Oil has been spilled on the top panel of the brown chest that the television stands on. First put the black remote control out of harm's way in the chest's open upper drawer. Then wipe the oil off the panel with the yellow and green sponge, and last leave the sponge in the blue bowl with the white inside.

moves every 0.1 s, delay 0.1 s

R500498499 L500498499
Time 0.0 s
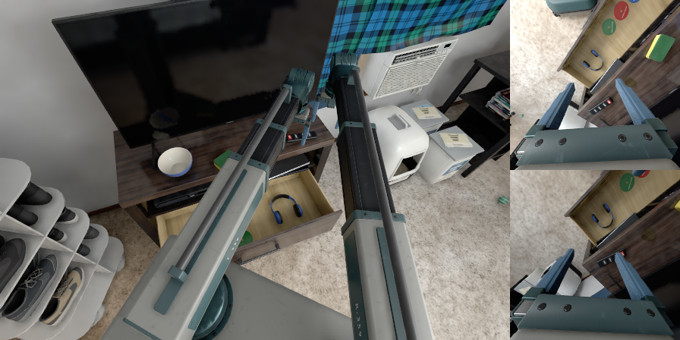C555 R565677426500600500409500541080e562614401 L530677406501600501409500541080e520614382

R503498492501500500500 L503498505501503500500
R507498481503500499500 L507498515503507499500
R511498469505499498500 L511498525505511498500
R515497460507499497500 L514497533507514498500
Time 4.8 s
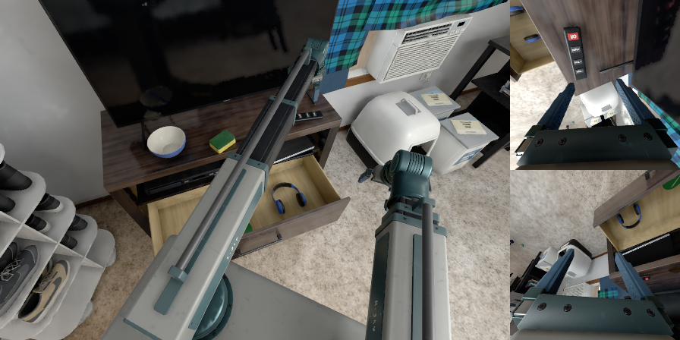C555 R592671355514591538406500535080e573614306 L556671470516591537478466592080e536614423

R499527499e501523501 L500526499e501523501
R500526499e501523502 L500526499e501523501
R500526500e501523501 L500526500e500523501
R500525499e500523500 L499524499e500523500
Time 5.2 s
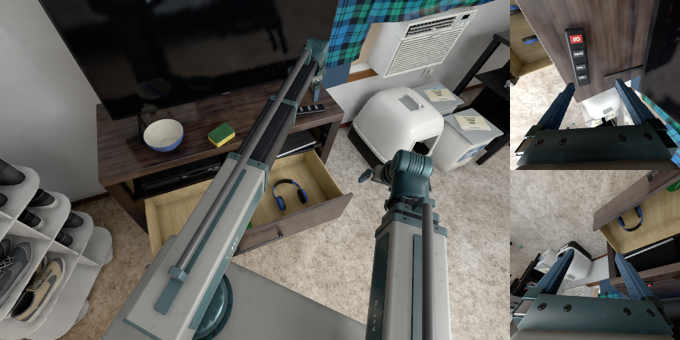C555 R592671355514591538406500535080e573614307 L556671470516591537478466592080e536614423

R499522499e499523498 L499521499e499523498
R499517499e499520497 L500516499e499520497
R500510499e500512499 L500509499e500512499
Re500505500 L500502499e500505500
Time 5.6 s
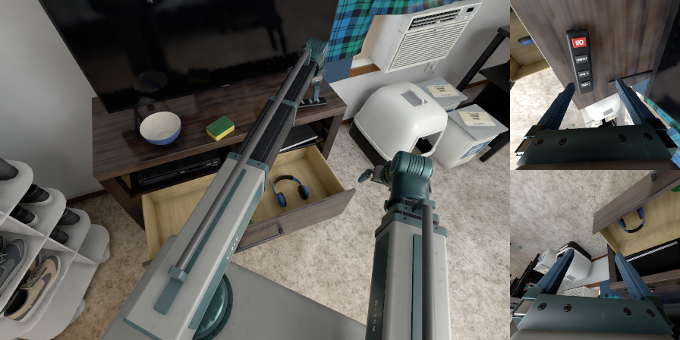C555 R592671355515591540406500535080e573613306 L556671470517591539478465591080e536613422

hold
hold
L499502499497500502488
L499505498493500503500
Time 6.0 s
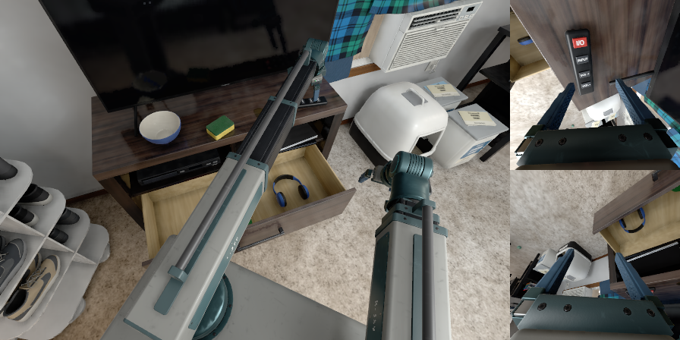C555 R592671355515591540406500535080e573614306 L556671470516591537478466592080e536614423

L499508498489500505500
L498509497486500506500
L497508496485500507500
L497505495485500506500
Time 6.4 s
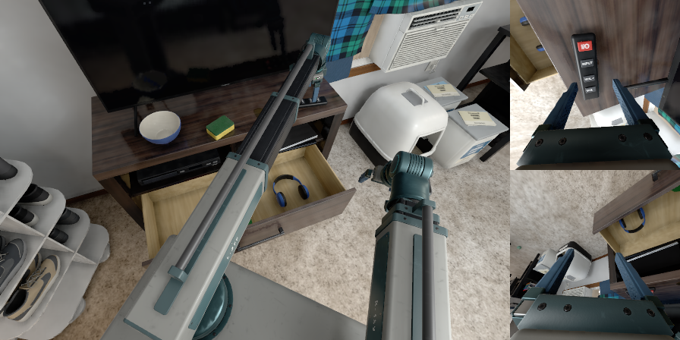C555 R592671355515591540406500535080e573614306 L555675469510597522480480596068e539614430

L497503495486499506500
L498501496488499506500
L499499497491500504500
L499499498494500502500
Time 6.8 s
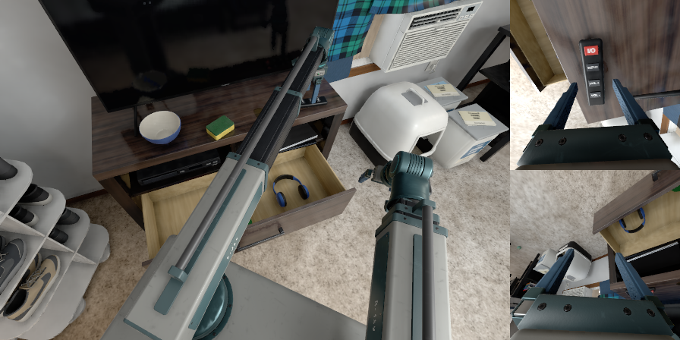C555 R592671355515591540406500535080e573614306 L554677468501600504481496598068e544614440

hold
hold
L500498499
hold
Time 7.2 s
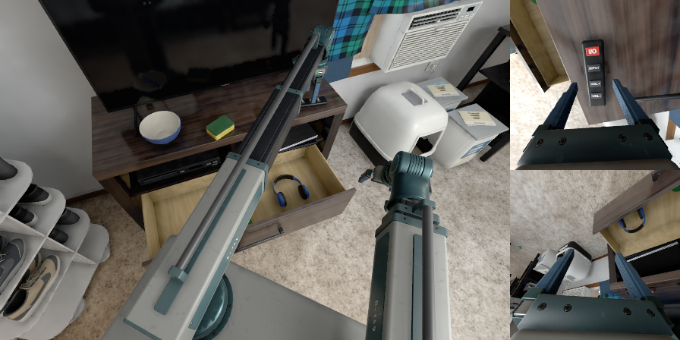C555 R592671355515591540406500535080e573614306 L554677467500600500480500598068e545614444

hold
hold
hold
hold
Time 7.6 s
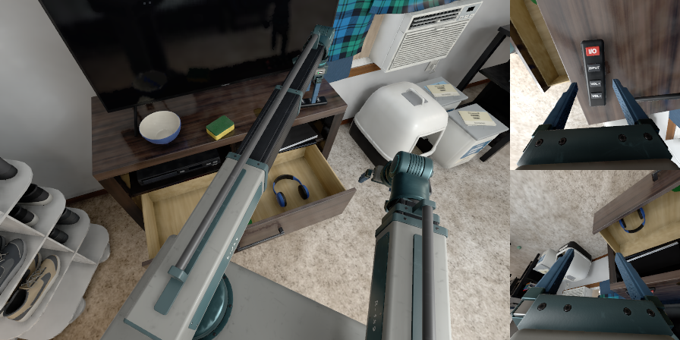C555 R592671355515591540406500535080e573614306 L554677467500600500480500598068e545614443

hold
R499501500 L500501499
R499508500e500509501 L500507499e501509501
R500515499e500517501 L500515500e501517501
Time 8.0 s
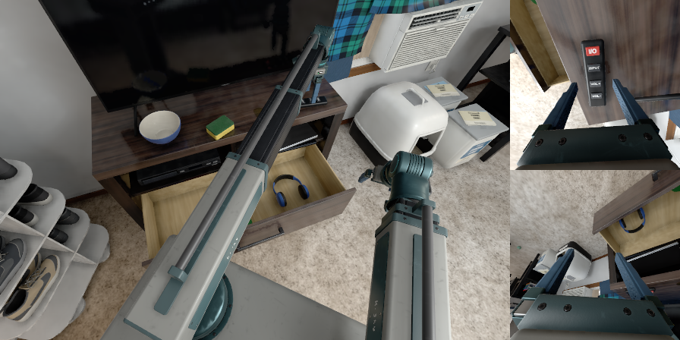C555 R592671355515591540406500535080e573613306 L554677467500600500480500598068e545613444

R500519499e501520500 L500519500e501520501
R500516499e500518500 L500516499e501518501
R499508499e500510501 L499508499e501510500
R499501499
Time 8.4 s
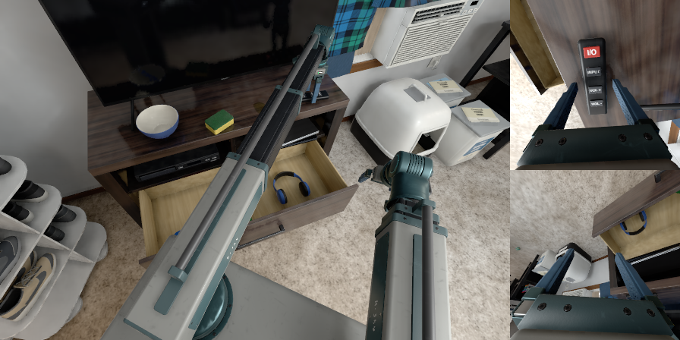C555 R592671355515591540406500535080e573613306 L554677467500600500480500598068e545613443

hold
hold
hold
L500498499500500500460
